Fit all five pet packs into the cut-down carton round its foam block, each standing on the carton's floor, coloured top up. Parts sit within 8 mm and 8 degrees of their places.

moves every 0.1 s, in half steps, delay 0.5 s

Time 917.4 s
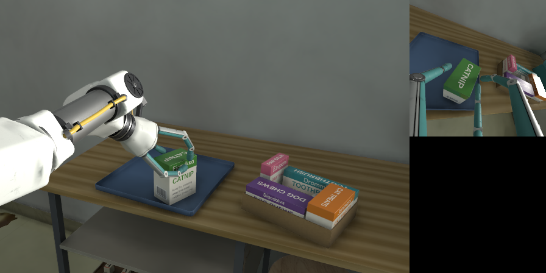C522 R487600452555561556571500430057t500421699i512507699m489507700e430545323

Rt500512500
Rt500512500
Rt500512500
Rt500512500
Rt500501500i498499499m503498499
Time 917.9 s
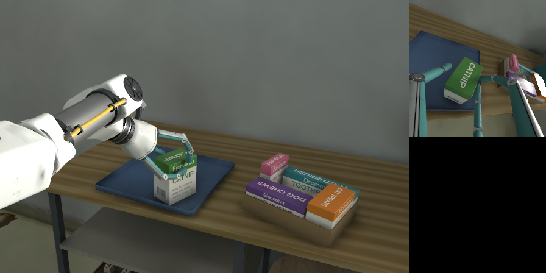C522 R487601452555561556571500430054t500425699i511506699m489507700e430545323

Rt500504500i491493496m509493496
Rt500508500i485489493m515489493
Rt500513500i486490494m514491494
Rt500516500i489492496m510492496
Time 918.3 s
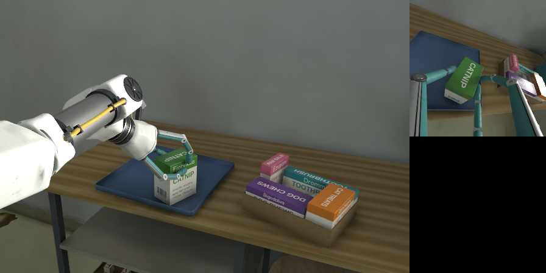C522 R487601452555561556571500430045t500438699i511507699m489508700e430545323

Ri491492497
R498486500t500515500
R498468500t500513500i491490496m509491496
R508438500500508500500
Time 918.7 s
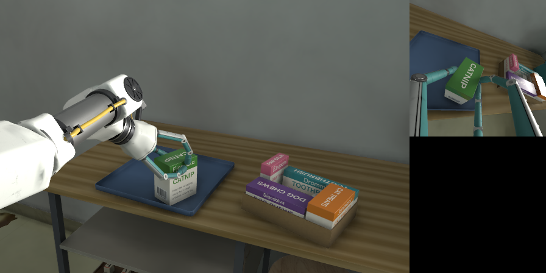C522 R487601452555561556571500430038t500437699i506504697m495504697e430545323

R524406499500522500500e526496519
R553390500500542500500e554504548
R584388500500562500500i492489495m508491496e588498585
R606400500500578500500e616472614
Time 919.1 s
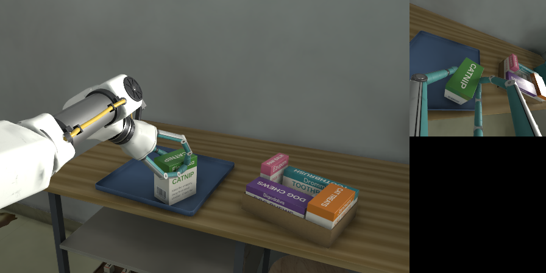C522 R487600452555561556571500430038t500438699i505505698m495505698e430544323

R618416499500586498500e624448635
R623432502500590498500t500514500i493489496m508490496e619430650
R625442502500590498500e604418657
R627452502500592498500e589406662
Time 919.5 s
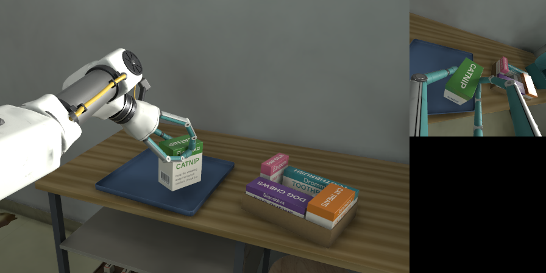C522 R495584451564562545557500418037t500438699i505504698m495504698e438544330

R626462500500592498500
R626474500500588498500i494488496m507491496
R622484498500584498500
R609500497500574498500
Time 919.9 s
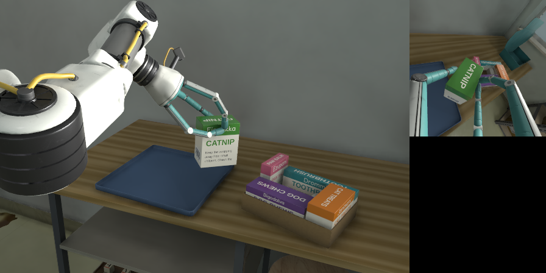C522 R517572449578562509512500401037t500438699i505504698m495504698e457534353

R585514498500558498500m506491497
R556528497500540498500
R528532497
R509524496
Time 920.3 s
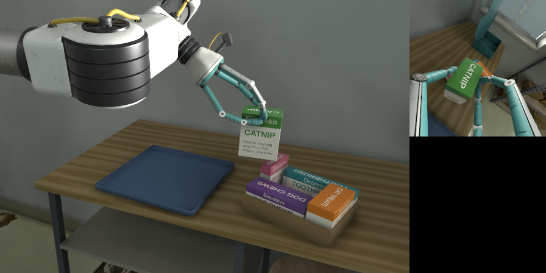C522 R538568446572562470462499408037t500438699i506504698m495504698e467518380

R500514498
hold
R498498498i495488496m505491497
hold
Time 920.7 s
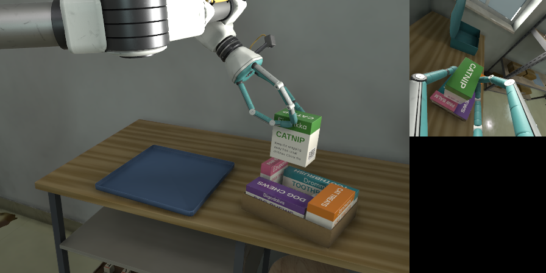C522 R549571445561562451438499422037t500437699i506503698m494503699e468512400

hold
hold
Ri495489496m504490497
R495494497
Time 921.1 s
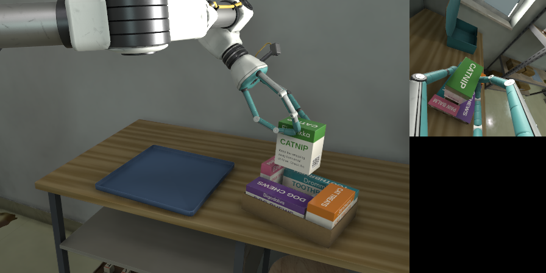C522 R550574445561561450437499422038t500437699i506503698m494503699e468512400

hold
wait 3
R495500495
R495504493500500502500
R495510493
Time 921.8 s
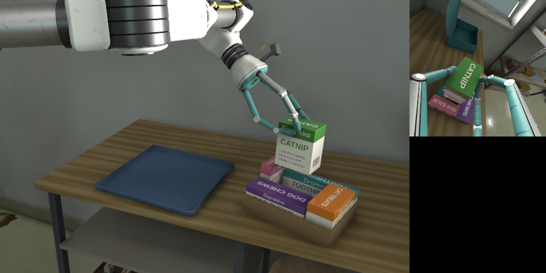C522 R550573445561561450437499422038t500437699i506503698m494503699e468512400

R495514497
R496520499
R496526499
R496532499
R496532499
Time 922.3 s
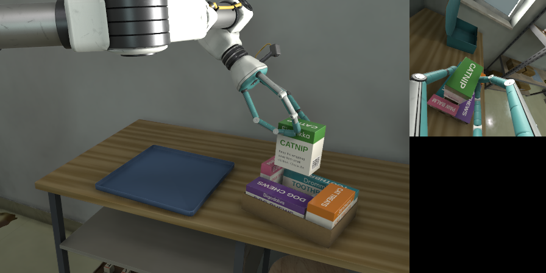C522 R549575444561562450437499422038t500437699i506503698m494503699e468513399

R496530501
R496528501
R496530501
R496534499
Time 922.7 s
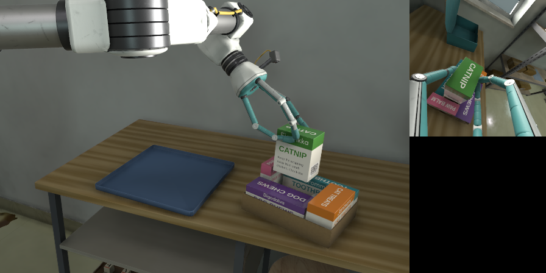C522 R549580444560562450437499422038t500437699i506503698m494503699e469514400

R496534499
R494534499
R494530499
R496530499
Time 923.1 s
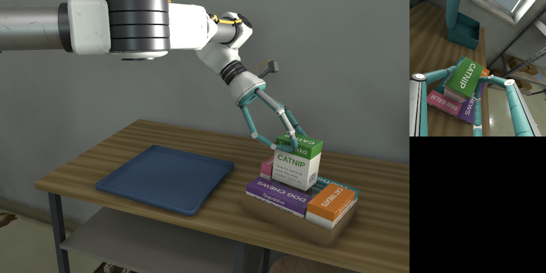C522 R549585445560562450437499422038t500437699i506503698m494503699e469515401

R498534498
R497538496
R495536497e499506525
R495528497e500508520
